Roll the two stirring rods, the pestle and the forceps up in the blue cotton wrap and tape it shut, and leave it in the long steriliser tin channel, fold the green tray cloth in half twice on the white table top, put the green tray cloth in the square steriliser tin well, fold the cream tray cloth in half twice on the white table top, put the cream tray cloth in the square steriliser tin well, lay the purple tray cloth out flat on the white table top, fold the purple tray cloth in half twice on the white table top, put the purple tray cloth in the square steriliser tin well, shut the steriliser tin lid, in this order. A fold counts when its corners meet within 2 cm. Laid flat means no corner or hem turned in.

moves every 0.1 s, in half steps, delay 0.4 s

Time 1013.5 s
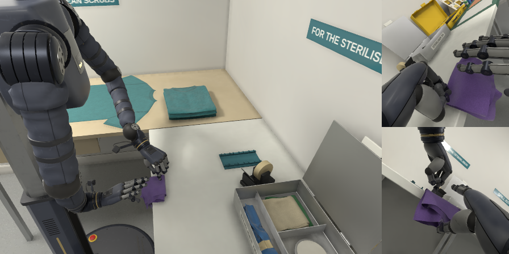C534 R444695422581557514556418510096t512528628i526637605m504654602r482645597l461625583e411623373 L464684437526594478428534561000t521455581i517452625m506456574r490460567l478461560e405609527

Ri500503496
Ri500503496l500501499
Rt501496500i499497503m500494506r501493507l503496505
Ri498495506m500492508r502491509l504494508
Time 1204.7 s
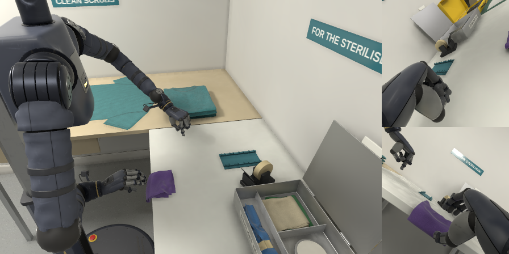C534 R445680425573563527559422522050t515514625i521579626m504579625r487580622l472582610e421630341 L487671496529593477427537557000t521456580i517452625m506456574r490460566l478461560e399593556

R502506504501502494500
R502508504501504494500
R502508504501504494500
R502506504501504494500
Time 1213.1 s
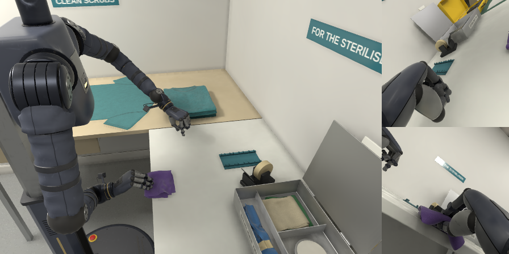C534 R455682430588543520542410510001t515535626i522551626m504552626r487547622l472549609e418636356 L487671496529593477427537557000t521456580i517452625m506456574r490460566l478461560e399593556

R500502500499500506500
R500502500499500506500
R500500500499500506500
R500500498497500506500
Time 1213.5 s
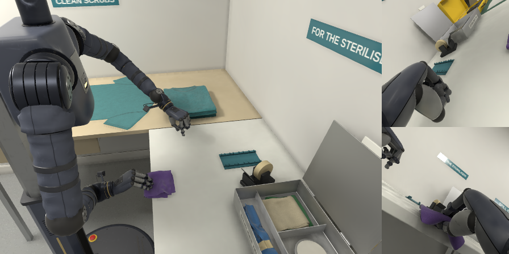C534 R455683430585548520547412511001t515535626i522551626m504551626r487547622l472549609e418635354 L487671496529593477427537557000t521456580i517452625m506456574r490460566l478461560e399593556

R500502500499500506500
R500502500499500506500
R500500500499500506500
R500500500499500506500
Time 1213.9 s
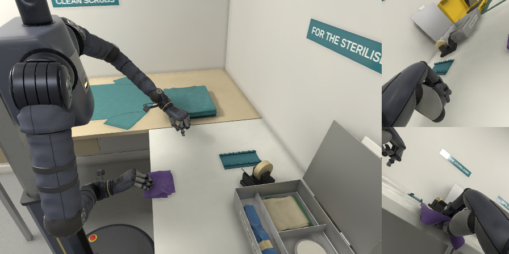C534 R455683430583553519551415512001t515535626i522551626m504551626r487547622l472549609e418635353 L487671496529593477427537557000t521456580i517452625m506456574r490460566l478461560e399593556

R500502500499500506500
R498502498499500506500
R498500498499500508500
R500502500499500508500
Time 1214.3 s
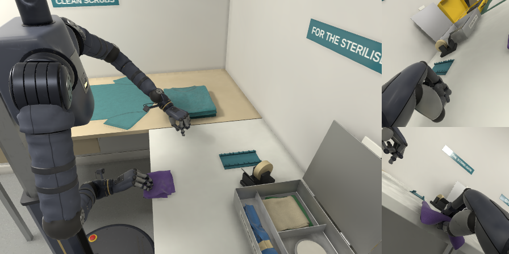C534 R455684430580557518555418513001t515535626i522551626m504551626r487547622l472549609e417634351 L487671496529593477427537557000t521456580i517452625m506456574r490460566l478461560e399593556

R500502500499500506500
R500502500497500506500
R500502500497500506500
R498502500499500506500
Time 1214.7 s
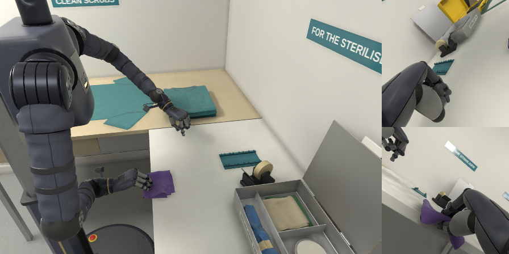C534 R454684430577561518560421513001t515535626i522551626m504551626r487547622l472549609e417634350 L487671496529593477427537557000t521456580i517452625m506456574r490460566l478461560e399593556

hold
hold
hold
hold
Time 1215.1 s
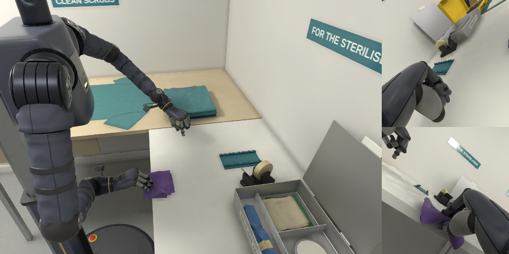C534 R454684430574565517563424515001t515535626i522551626m504551626r487547622l472549609e417633349 L487671496529593477427537557000t521456580i517452625m506456574r490460566l478461560e399593556

hold
R502494500500500504500 L502500502
R504488500499500506500 L504500504
R506486499497500508500 L505500506500502500500
R506486501497500510500 L505500506
R506484501499500510500 L505500506500502500500
R506484501499500508500 L505500506
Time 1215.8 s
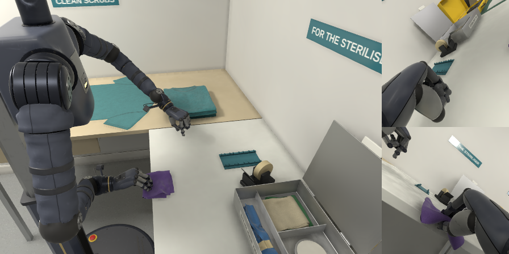C534 R454684430573567517565425515001t515535626i522551626m504551626r487547622l472549609e417633348 L487671496529593477427537557000t521456580i517452625m506456574r490460566l478461560e399593556

R506484501497500508500 L505500506500502500500
R506484501497500508500 L505500506e493510495
R506486501499500510500 L505500508e493510495
R506486501499500510500 L505502506500502500500e500506498
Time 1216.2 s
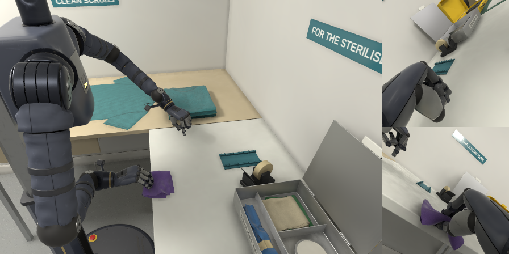C534 R455681430568572516570431516001t515535626i522551626m504551626r487547622l472549609e418632345 L488671497529593476428537558000t521456580i517452625m506456574r490460566l478461560e399594556

R508484501497500510500 L505500506e502502500
R508484501497500510500 L505500506e502502498
R508482501497500510500 L505500508500502500500e502502498
R508482501497500510500 L505502506e502502498
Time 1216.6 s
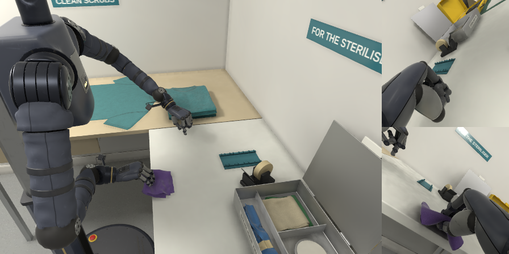C534 R456678430562577514575436517001t515535626i522551626m504551626r487547622l472549609e419631343 L489671498529593476428537559000t521456580i517452625m506456574r490460566l478461560e398595555

R510482501497500510500 L505500506e502502500
R512482501497502512500 L505500506e502502500
R512482503497502512500 L507500505500502500500e504502498
R510480503497500512500 L506498503e504500498
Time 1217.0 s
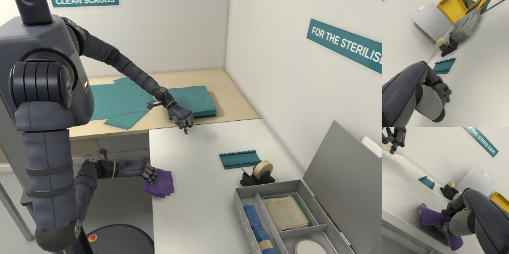C534 R458675430556582513580443518001t515535626i522551626m504551626r487547622l472549609e420630341 L490671500528593476429537560000t521456580i517452625m506456574r490460566l478461560e399595555

R510482503497500512500 L504500504e502500500
R512482501497502512500 L505500506500502500500
R512480503497502512500 L505500506
R510480503497500512500 L505500506
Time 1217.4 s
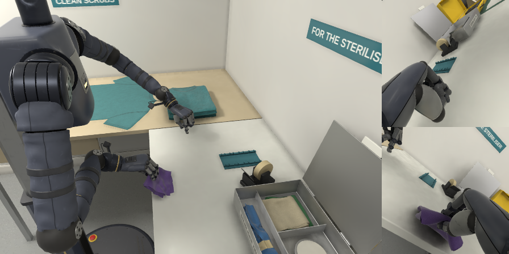C534 R460671431548587510585451519001t515535626i522551626m504551626r487547622l472549609e421630340 L492671501528593475430537560000t521456580i517452625m506456574r490460566l478461560e399596555

R510482503497500512500 L507500505
R512482501497500512500 L507500505500502500500
R510482501499502510500 L505498506
R508484501499502510500 L505500506500502500500
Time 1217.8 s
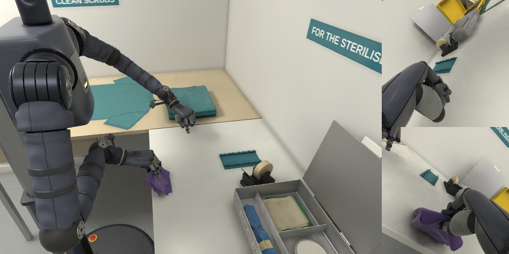C534 R462667431539592508590460519001t515535626i522551626m504551626r487547622l472549609e423630341 L492671502528593475430537561000t521456580i517452625m506456574r490460566l478461560e400596554

R508486501497502510500 L505500506
R508486503497500510500 L506500503500502500500
R508486501497500510500 L506500503
R508486501499502510500 L506500503500502500500
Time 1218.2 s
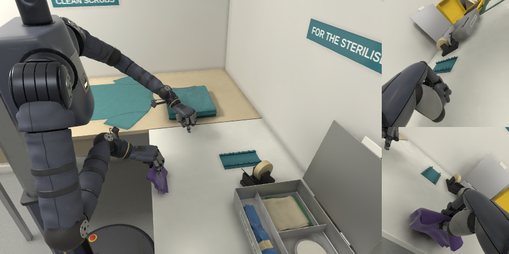C534 R464663431531595507593468519001t515535626i522551626m504551626r487547622l472549609e424630342 L494671503527593474431538562000t521456580i517452625m506456574r490460566l478461560e401597554

R508488501499502510500 L507498505
R506488501497502508500 L505498506500502500500
R506486501497502508500 L505500506
R508488501499502510500e515502512 L506500503500502500500
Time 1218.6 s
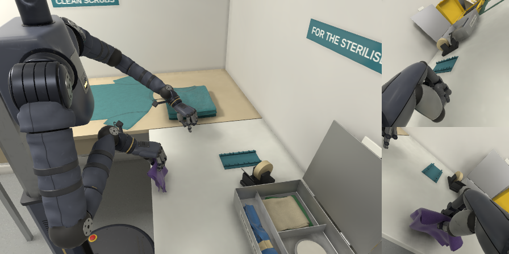C534 R466660432523597505595476519001t515535626i522551626m504551626r487547622l472549609e426631344 L495671504527593474432537563000t521456580i517452625m506456574r490460566l478461560e402597554

R508488501499502510500 L506500503500504500500
R508486501497500510500 L507500505
R506488501497500508500 L504500504
R504490502499500506500t501515495 L502500504500502500500
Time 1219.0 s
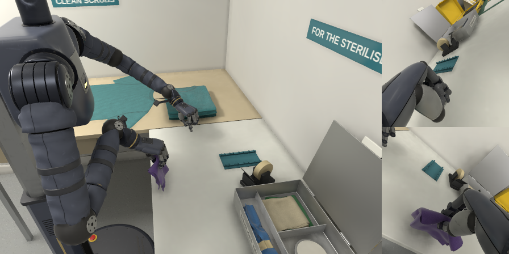C534 R467657432516599503597483518001t515535626i522551626m504551626r487547622l472549609e428632347 L496671505527593474433538564000t521456580i517452625m506456574r490460566l478461560e403597553

R502494502500500504500
R500498500
hold
hold
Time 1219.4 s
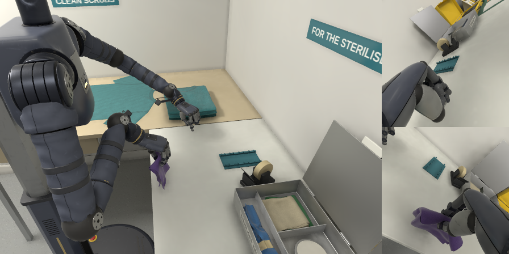C534 R468655432509600501598491518001t515535626i522551626m504551626r487547622l472549609e430633350 L498671506526593473434538565000t521456580i517452625m506456574r490460566l478461560e404597553

hold
hold
hold
R500504498 L495500488500504498500
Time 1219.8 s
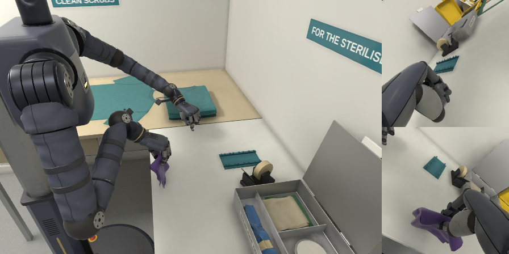C534 R469654432507600502598493518001t515535626i521550626m504551626r487547622l472549609e431633351 L498671506526593473434538565000t521456580i517452625m506456574r490460566l478461560e404598553

R498510498 L485502475498508496500
R496516498 L478502462495510494500
R494518499 L475500456493512495500
R494518499 L473500453493514495500
R494518499 L473502455493514495500
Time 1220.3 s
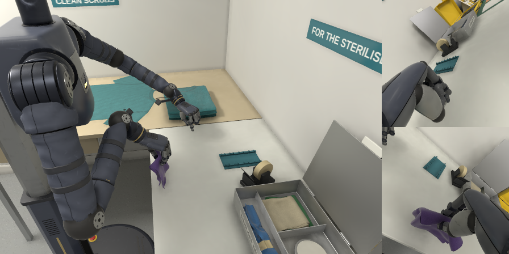C534 R469654432507600502598493518001t515535626i521550626m504551626r487547622l472549609e431633350 L497671506526592473435538566000t521456580i517452625m506456574r490460566l478461560e404598553

R494518499 L473504455493516495500
R494516499 L473504455493516495500
R494512499 L475504456494514497500
R492510499 L476504460492514497500
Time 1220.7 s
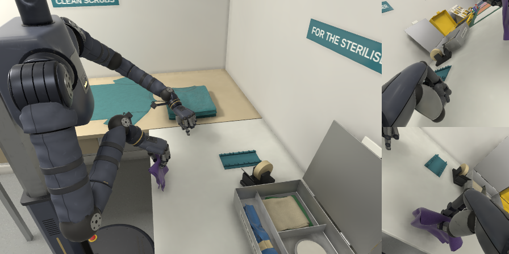C534 R468658432507600501598493518001t515535626i521550626m504551626r487547622l472549609e429633349 L492671496527590466443543570000t521456580i517452625m506456574r490460566l478461560e401601551

R492510499 L476506462492516497500
R490512497 L476506462494516497500
R490510497 L476506460496516496500
R492510499 L476506460494514497500
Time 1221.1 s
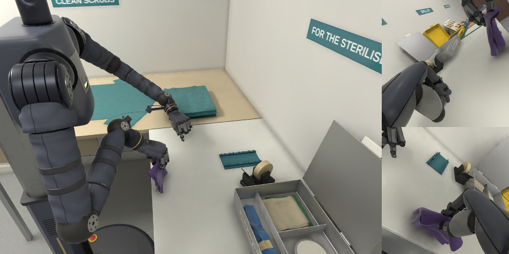C534 R466661432507600502598493518001t515535626i521550626m504551626r487547622l472549609e428632348 L486672486526587459453549574000t521456580i517452625m506456574r490460566l478461560e400604549

R490508499 L476506462494514497500
R488506497e500498496 L476506462494514499500
R486504497 L478508464494512499500
R488504497 L480508466496512498500
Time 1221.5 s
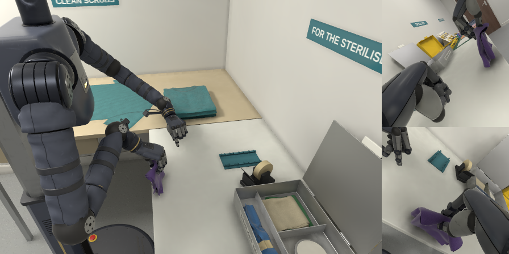C534 R464664431507600501598493518001t515535626i521550626m504551626r487547622l472549609e426632347 L480673477523584452463554576000t521456580i517452625m506456574r490460566l478461560e400608546

R486504497 L480506466496512498500
R486504497 L478506466494510499500
R488502499 L481508470494510499500
R492502499 L485506475496508498500
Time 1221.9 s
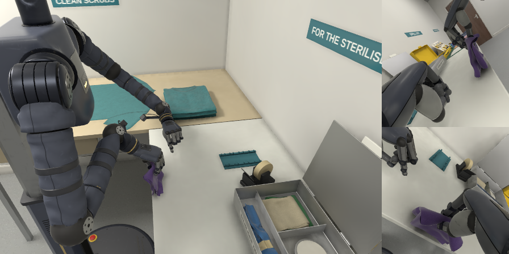C534 R462665431507600501598493518001t515535626i521550626m504551626r487547622l472549609e425632346 L475675469519582445472558577000t521456580i517452625m506456574r490460566l478461560e400611543

R496500498 L493502487
L498500496500502500500
hold
hold
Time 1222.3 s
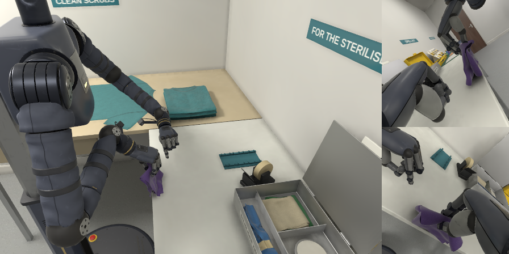C534 R459666430507600502598493518001t515535626i521550626m504551626r487547622l472549609e423632345 L470676461516579441479561576000t521456580i517452625m506456574r490460566l478461560e401614540

hold
hold
R494500499 L499500492
R488500497 L496502484
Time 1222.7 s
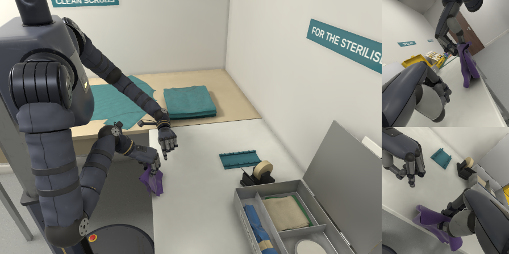C534 R458666430507600502598493518001t515535626i521550626m504551626r487547622l472549609e423632345 L469676460515579440481562576000t521456580i517452625m506456574r490460566l478461560e401614540

R486500497 L494504483
R486500497 L494504483
R486502497 L494504483
R488502497 L494504483
R492504499 L494504483
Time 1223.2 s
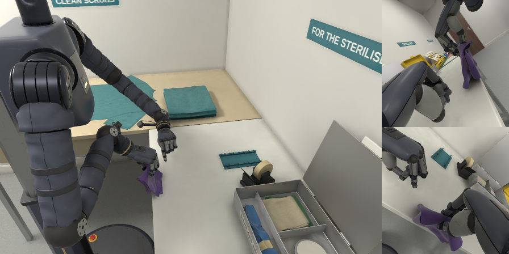C534 R457666430507600501598493518001t515535626i521550626m504551626r487547622l472549609e422632345 L469677458515579440481562576000t521456580i517452625m506456574r490460566l478461560e402615539

R496508498 L496504482
R496510498 L496504482
R498508500 L494504483
R498508500 L494502483
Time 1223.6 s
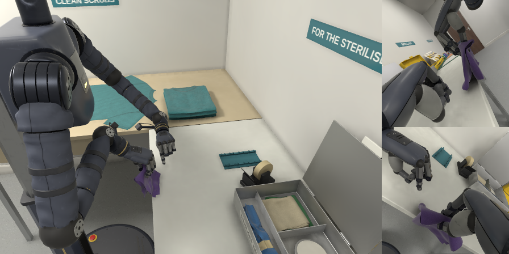C534 R454667429507600502598493518001t515535626i521550626m504551626r487547622l472549609e420632344 L468678454515579440481562576000t521456580i517452625m506456574r490460566l478461560e402616538

R498510500 L494502484
R498512498 L496502484
R500514500 L496504484
R500514500 L496504484
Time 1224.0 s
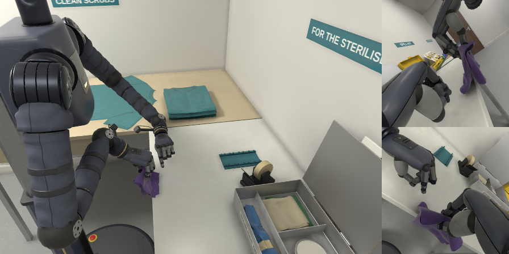C534 R453669429507600502598493518001t515535626i521550626m504551626r487547622l472549609e419631343 L467678450515579440481562576000t521456580i517452625m506456574r490460566l478461560e402617537

R500512500 L497502486
Re506500499 L497500492
hold
L500502500
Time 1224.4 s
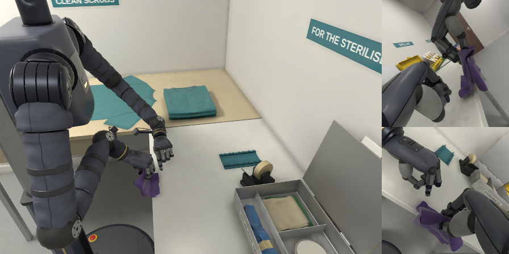C534 R453671429507600502598493518001t515535626i521550626m504551626r487547622l472549609e419631343 L466679446515579440481562576000t521456580i517452625m506456574r490460566l478461560e402618535

hold
L500500500
hold
hold
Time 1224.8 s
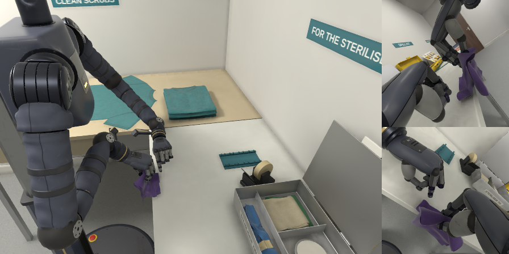C534 R453673429507600501598493518001t515535626i521550626m504551626r487547622l472549609e420631343 L465679445515579440481562576000t521456580i517452625m506456574r490460566l478461560e402619534

L495500490
L490502481
L487504475
L487504475
L489504475
L490506479
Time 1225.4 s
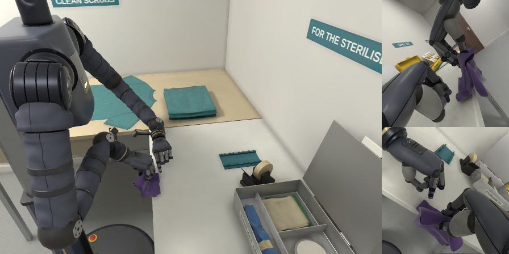C534 R453673429507600501598493518001t515535626i521550626m504551626r487547622l472549609e420631343 L465680443515579440481562576000t521456580i517452625m506456574r490460566l478461560e402619534

L491510487
L493514493
L498514496
L500512498
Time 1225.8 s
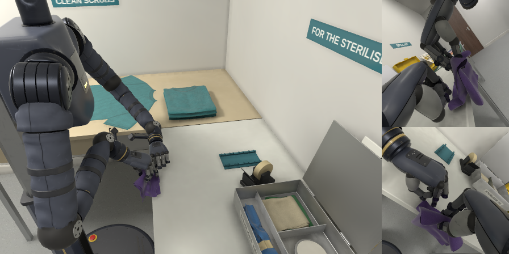C534 R453673429507600502598493518001t515535626i521550626m504551626r487547622l472549609e420631343 L462681438515579440481562576000t521456580i517452625m506456574r490460566l478461560e401621532

L500510498
L500510500
hold
hold
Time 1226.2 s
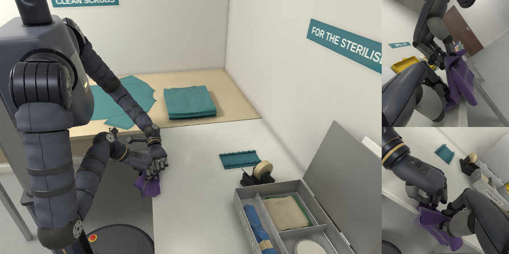C534 R453673429507600502598493518001t515535626i521550626m504551626r487547622l472549609e420631343 L461684437515579440481562576000t521456580i517452625m506456574r490460566l478461560e401622530

hold
hold
R500504500 L506500501
R500508500 L512500503500498500500
R502508500 L516500502
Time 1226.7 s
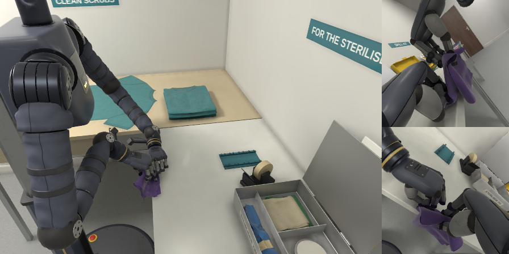C534 R453673429507600502598493518001t515535626i521550626m504551626r487547622l472549609e420631343 L461685436515579440481562576000t521456580i517452625m506456574r490460566l478461560e401623529

R502510500 L516502500
R502512500 L514502501502498500500
R502512500 L514500503
R502510500 L515500505
R502510500 L514500503
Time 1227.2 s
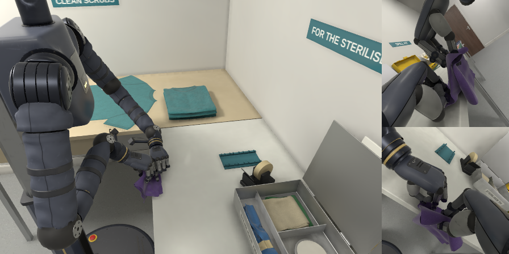C534 R453674429507600502598493518001t515535626i521550626m504551626r487547622l472549609e420631343 L463685437515579440480562576000t521456580i517452625m506456574r490460566l478461560e402623529

R502512500 L514502503500498502500
R502514500 L514502503i500501500
R502512500 L514500503502498500500
R500512502 L514500503
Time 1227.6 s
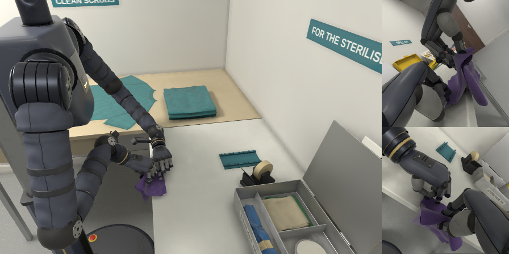C534 R453676429507600502598493518001t515535626i521550626m504551626r487547622l472549609e420631343 L466685437516579441480561576000t521456580i517452625m506456574r490460566l478461560e404623528

R502514502 L514500503
R502512500 L514500503
R502506500 Li500501500
hold
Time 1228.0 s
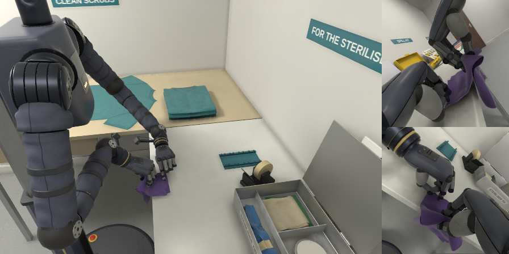C534 R454679429507600502598493518001t515535626i521550626m504551626r487547622l472549609e420631343 L469685438516579441478561576000t521456580i517452625m506456574r490460566l478461560e406623528

L500502500
hold
hold
hold
